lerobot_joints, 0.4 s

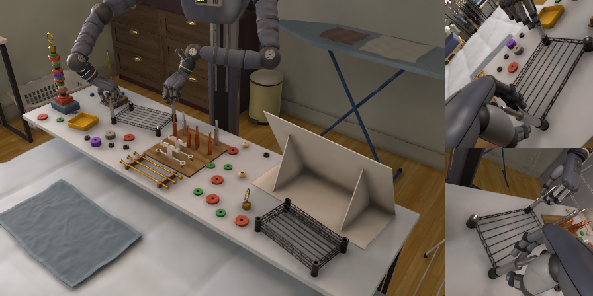R joints 56 43 -71 57 108 -84 -113, 514 -304 102, 1 1 -100, -46 89 0, 23, tips 15 27 124, 24 66 125, 7 65 125, -10 40 66, -21 39 60. L joints 39 19 -80 107 14 -69 51, 409 -63 103, -1 -1 -100, -82 57 0, 23, tips 15 -28 124, 24 -65 125, 6 -66 125, -10 -40 66, -22 -39 60. Torso joints 816. Base. Camera 1906 650 982, -78 -26 -57, -31 95 0
{"right_j1.pos": 55.6, "right_j2.pos": 43.0, "right_j3.pos": -70.8, "right_j4.pos": 56.8, "right_j5.pos": 108.1, "right_j6.pos": -84.2, "right_j7.pos": -112.8, "right_grip.pos": 24, "right_thumb_x.pos": 15.3, "right_thumb_y.pos": 27.5, "right_thumb_z.pos": 124.4, "right_index_x.pos": 23.9, "right_index_y.pos": 65.7, "right_index_z.pos": 125.5, "right_middle_x.pos": 6.7, "right_middle_y.pos": 65.4, "right_middle_z.pos": 124.8, "right_ring_x.pos": -9.7, "right_ring_y.pos": 39.9, "right_ring_z.pos": 66.3, "right_little_x.pos": -21.3, "right_little_y.pos": 39.1, "right_little_z.pos": 60.0, "left_j1.pos": 39.0, "left_j2.pos": 19.4, "left_j3.pos": -80.2, "left_j4.pos": 106.7, "left_j5.pos": 14.4, "left_j6.pos": -68.6, "left_j7.pos": 51.1, "left_grip.pos": 24, "left_thumb_x.pos": 14.9, "left_thumb_y.pos": -27.9, "left_thumb_z.pos": 124.0, "left_index_x.pos": 23.7, "left_index_y.pos": -65.2, "left_index_z.pos": 125.1, "left_middle_x.pos": 6.0, "left_middle_y.pos": -65.9, "left_middle_z.pos": 125.0, "left_ring_x.pos": -9.7, "left_ring_y.pos": -40.4, "left_ring_z.pos": 65.6, "left_little_x.pos": -21.7, "left_little_y.pos": -38.8, "left_little_z.pos": 59.5, "t1.pos": 815.8, "forward.pos": 0.0, "left.pos": 0.0, "turn_left.pos": 0.0}

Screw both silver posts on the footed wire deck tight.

{"right_j1.pos": 63.0, "right_j2.pos": 31.8, "right_j3.pos": -80.7, "right_j4.pos": 45.3, "right_j5.pos": 98.5, "right_j6.pos": -100.6, "right_j7.pos": -145.7, "right_grip.pos": 24, "right_thumb_x.pos": 15.5, "right_thumb_y.pos": 27.9, "right_thumb_z.pos": 124.0, "right_index_x.pos": 23.9, "right_index_y.pos": 65.9, "right_index_z.pos": 125.5, "right_middle_x.pos": 6.7, "right_middle_y.pos": 65.5, "right_middle_z.pos": 124.8, "right_ring_x.pos": -10.5, "right_ring_y.pos": 40.0, "right_ring_z.pos": 65.8, "right_little_x.pos": -20.9, "right_little_y.pos": 38.3, "right_little_z.pos": 59.5, "left_j1.pos": 29.6, "left_j2.pos": 6.8, "left_j3.pos": -74.6, "left_j4.pos": 101.6, "left_j5.pos": -5.7, "left_j6.pos": -95.2, "left_j7.pos": 77.8, "left_grip.pos": 24, "left_thumb_x.pos": 14.7, "left_thumb_y.pos": -28.5, "left_thumb_z.pos": 124.0, "left_index_x.pos": 23.8, "left_index_y.pos": -65.0, "left_index_z.pos": 125.0, "left_middle_x.pos": 6.0, "left_middle_y.pos": -66.0, "left_middle_z.pos": 124.9, "left_ring_x.pos": -9.7, "left_ring_y.pos": -40.4, "left_ring_z.pos": 65.3, "left_little_x.pos": -21.4, "left_little_y.pos": -38.9, "left_little_z.pos": 59.0, "t1.pos": 815.5, "forward.pos": -0.1, "left.pos": 0.0, "turn_left.pos": 0.0}
